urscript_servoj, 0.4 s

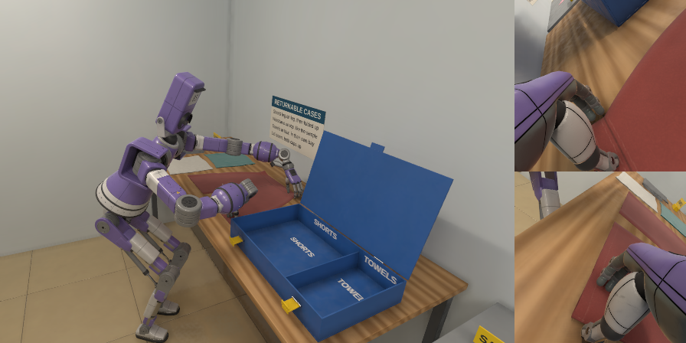R joints 101 43 -73 99 109 -82 -73, 436 -89 15, 0 0 -100, -57 82 0, 57, tips 15 11 125, 21 83 125, 4 83 125, -12 81 122. L joints 112 30 -76 35 108 -60 -62, 715 247 16, 8 4 -100, -58 82 -2, 56, tips 15 -11 124, 21 -82 125, 4 -82 125, -12 -82 121. Torso joints 322. Base. Camera 645 -1413 789, -7 93 -37, 99 10 6
servoj([1.7616, 0.7431, -1.2781, 1.7358, 1.9079, -1.4253, -1.2668]) # right
rq_move(103) # right
set_thumb([0.015, 0.011, 0.125]) # right
set_index([0.021, 0.083, 0.125]) # right
set_middle([0.004, 0.083, 0.125]) # right
set_ring([-0.012, 0.081, 0.122]) # right
servoj([1.9486, 0.5255, -1.3299, 0.6083, 1.8794, -1.0509, -1.0758]) # left
rq_move(106) # left
set_thumb([0.015, -0.011, 0.124]) # left
set_index([0.021, -0.082, 0.125]) # left
set_middle([0.004, -0.082, 0.125]) # left
set_ring([-0.012, -0.082, 0.121]) # left
set_torso([0.322])
set_base([0.000, 0.000, 0.0000])

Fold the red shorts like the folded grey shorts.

servoj([1.7594, 0.7365, -1.2839, 1.7411, 1.8967, -1.4214, -1.2551]) # right
rq_move(133) # right
set_thumb([0.015, 0.017, 0.124]) # right
set_index([0.021, 0.076, 0.125]) # right
set_middle([0.004, 0.077, 0.126]) # right
set_ring([-0.012, 0.076, 0.122]) # right
servoj([1.9380, 0.5337, -1.3220, 0.6096, 1.8854, -1.0491, -1.0892]) # left
rq_move(139) # left
set_thumb([0.015, -0.018, 0.124]) # left
set_index([0.021, -0.077, 0.125]) # left
set_middle([0.004, -0.079, 0.125]) # left
set_ring([-0.012, -0.077, 0.121]) # left
set_base([0.000, 0.000, 0.0001])
